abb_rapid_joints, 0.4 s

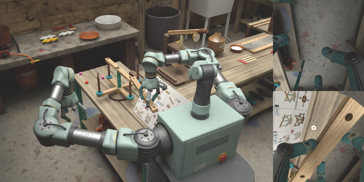R joints 101 19 -90 99 -116 112 140, 470 -37 1070, -1 0 -100, 11 99 0, 56, tips 0 -12 146, 38 29 146, -38 29 147. L joints 94 60 -76 94 -138 136 108, 487 391 1092, -1 0 -100, -57 82 0, 82, tips 0 15 147, 56 -33 147, -57 -33 146. Torso joints 402. Base. Camera -597 564 1959, 74 -36 -56, -44 -90 -1
T_ROB_R: MoveAbsJ [101.0,18.8,-90.1,98.6,-115.7,112.3,139.6], vmax, fine, tool0;
T_ROB_R: g_MoveTo 56.1;
T_ROB_R: Set_thumb [0.0,-12.4,145.7];
T_ROB_R: Set_index [38.3,28.9,146.3];
T_ROB_R: Set_middle [-38.4,28.7,146.5];
T_ROB_L: MoveAbsJ [94.1,59.8,-76.4,94.3,-137.9,136.5,108.3], vmax, fine, tool0;
T_ROB_L: g_MoveTo 81.5;
T_ROB_L: Set_thumb [0.0,15.3,146.6];
T_ROB_L: Set_index [56.4,-32.8,146.5];
T_ROB_L: Set_middle [-56.8,-33.1,146.5];
Set_torso [402.1];
Set_base [0.0,0.0,0.0];

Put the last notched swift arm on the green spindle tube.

T_ROB_R: MoveAbsJ [101.2,0.7,-88.6,83.6,-115.8,112.9,145.4], vmax, fine, tool0;
T_ROB_R: g_MoveTo 41.3;
T_ROB_R: Set_thumb [0.0,-1.1,140.5];
T_ROB_R: Set_index [38.2,21.9,146.2];
T_ROB_R: Set_middle [-37.7,22.2,146.4];
T_ROB_L: MoveAbsJ [94.2,59.8,-76.4,94.4,-137.9,136.5,108.4], vmax, fine, tool0;
T_ROB_L: g_MoveTo 81.7;
T_ROB_L: Set_thumb [0.0,16.2,147.4];
T_ROB_L: Set_index [56.5,-33.3,147.1];
T_ROB_L: Set_middle [-56.4,-33.4,146.7];
Set_base [0.1,-0.1,0.0];
